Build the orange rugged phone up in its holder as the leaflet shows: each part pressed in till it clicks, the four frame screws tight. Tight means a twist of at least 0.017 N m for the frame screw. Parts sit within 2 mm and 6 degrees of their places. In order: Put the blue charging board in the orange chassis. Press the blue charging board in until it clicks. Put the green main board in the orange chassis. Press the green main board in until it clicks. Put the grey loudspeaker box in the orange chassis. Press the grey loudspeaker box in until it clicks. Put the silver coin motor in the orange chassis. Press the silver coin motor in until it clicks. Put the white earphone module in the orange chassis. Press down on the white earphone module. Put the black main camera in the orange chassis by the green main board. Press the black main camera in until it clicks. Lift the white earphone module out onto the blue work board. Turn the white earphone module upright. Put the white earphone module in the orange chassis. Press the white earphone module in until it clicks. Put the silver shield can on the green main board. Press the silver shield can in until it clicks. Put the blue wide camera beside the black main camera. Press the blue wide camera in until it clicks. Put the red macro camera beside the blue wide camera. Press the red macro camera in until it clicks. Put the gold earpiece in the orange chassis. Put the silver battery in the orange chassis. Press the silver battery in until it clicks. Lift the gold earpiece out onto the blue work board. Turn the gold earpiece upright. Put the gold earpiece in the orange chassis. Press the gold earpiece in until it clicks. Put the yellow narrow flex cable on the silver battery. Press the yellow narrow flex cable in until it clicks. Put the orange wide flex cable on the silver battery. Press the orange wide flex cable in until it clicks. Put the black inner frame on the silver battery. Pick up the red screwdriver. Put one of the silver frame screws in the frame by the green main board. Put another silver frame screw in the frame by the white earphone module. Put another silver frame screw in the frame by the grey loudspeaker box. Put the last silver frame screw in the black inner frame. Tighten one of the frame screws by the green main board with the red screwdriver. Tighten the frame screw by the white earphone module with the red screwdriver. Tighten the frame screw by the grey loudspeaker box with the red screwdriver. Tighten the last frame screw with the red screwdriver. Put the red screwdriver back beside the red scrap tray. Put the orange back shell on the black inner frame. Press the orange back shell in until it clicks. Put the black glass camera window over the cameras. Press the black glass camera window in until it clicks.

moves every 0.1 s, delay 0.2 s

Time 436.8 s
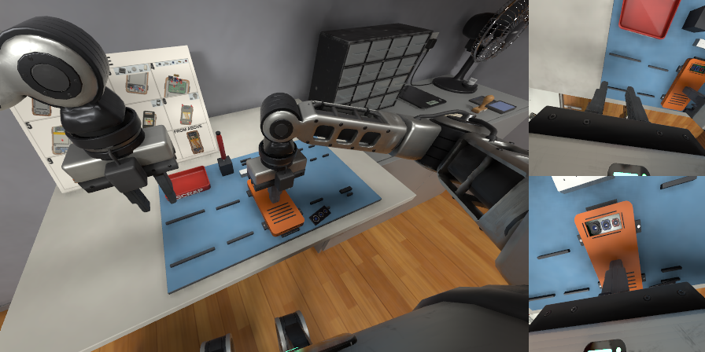C547 R508596319500600500591500541000e579551315 L456570298500600500591500541032e392511265 E485547

R499504501
R499507501
R499511501
R499514501
R499515501
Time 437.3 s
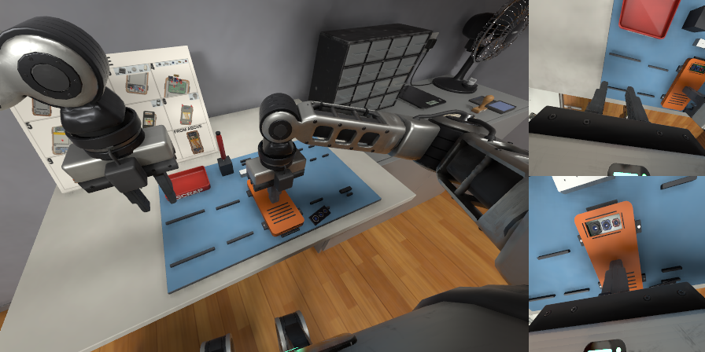C547 R507596319500600500591500541000e579552316 L456570298500600500591500541032e392511266 E485547

hold
hold
R498500501
R500487501500499500500
R507480499501489501500
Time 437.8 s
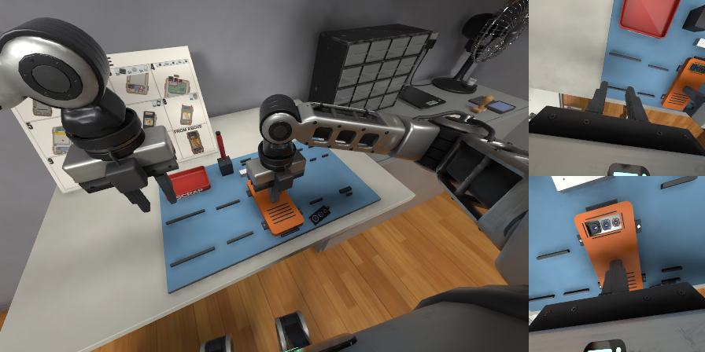C547 R507597319500600500591500541000e579552316 L456571298500600501591500541032e392511266 E485547

R516483495502477501530
R522490494504465501500
R525494494505457500500
R526497493505453499500
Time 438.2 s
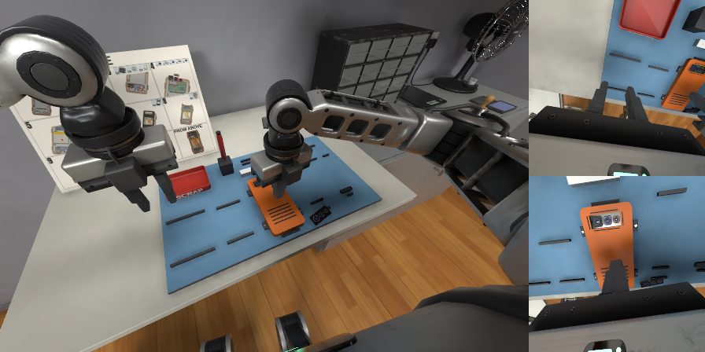C547 R511590318499600501583500556007e582548315 L456570298500600500591500541032e392511265 E485547

R526499493505452499500
R526501494505452498500e533490481
R526502494506453497500e532489479
R525504493506454496500
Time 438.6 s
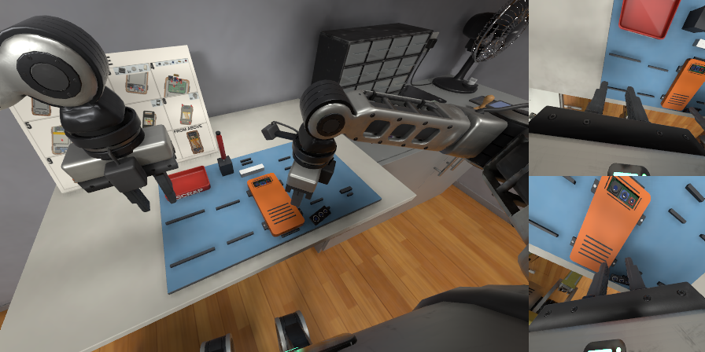C547 R522589315496600508528493596030e595545309 L456570298500600500591500541032e392511265 E485547

R525507493506456496500
R522509494505465497500
R517509495504475497500
R509506498502486498500
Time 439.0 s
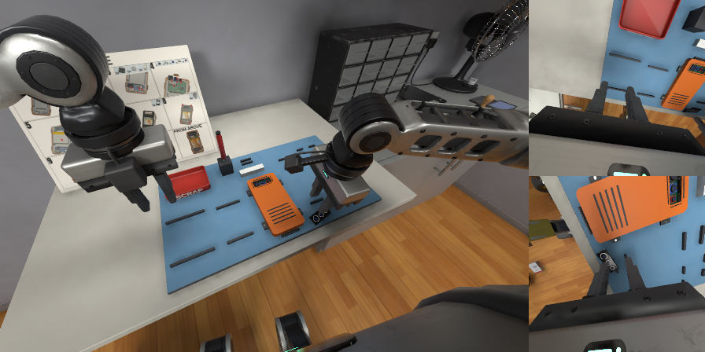C547 R533590312493599514460485591030e609541298 L456570298500600500591500541032e392511265 E485547

R503502500
hold
hold
R500506501
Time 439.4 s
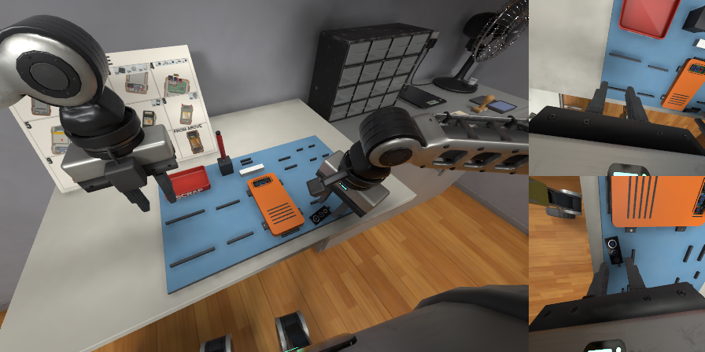C547 R538593311492598516439483578030e614540293 L456570298500600500591500541032e392511265 E485547

R499511501500501500500
R499512501
R499511502
R500508502
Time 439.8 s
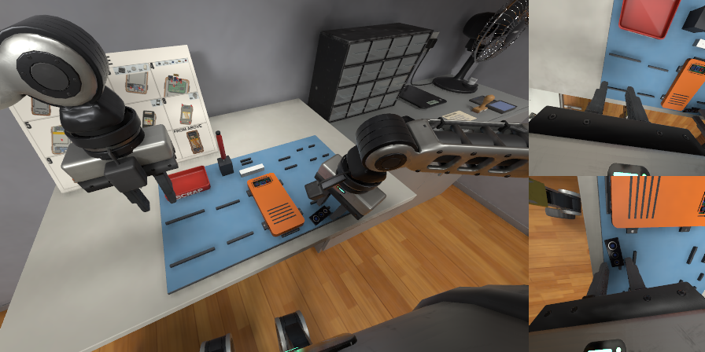C547 R538596311492598516440483578030e613541293 L456570298500600500591500541032e392511265 E485547

R500504501
hold
hold
R500500500
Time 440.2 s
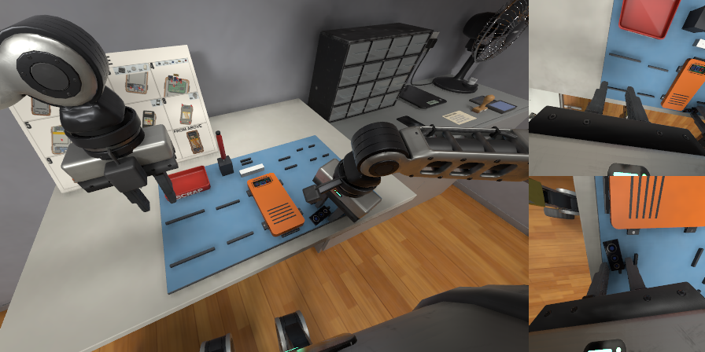C547 R538599312493599516440483578030e613542293 L456570298500600500591500541032e392511265 E485547

hold
R500500500500500500494
hold
R500500500500500500496
hold
R500500500500500500495
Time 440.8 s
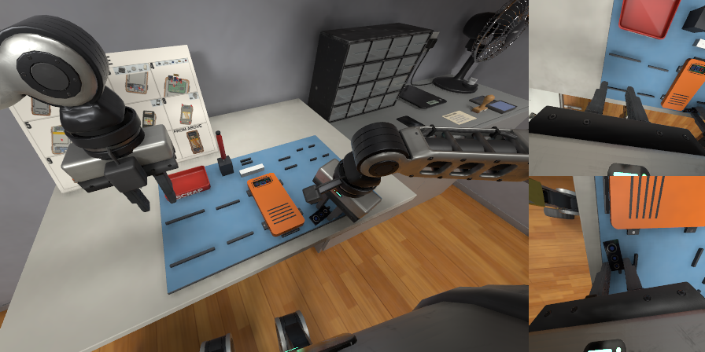C547 R538599312493598516440483578024e613542293 L456570298500600500591500541032e392511265 E485547

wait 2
R500493499
R499485499
R492483504499502500500
R483485511498503500500
R473488520496505499500
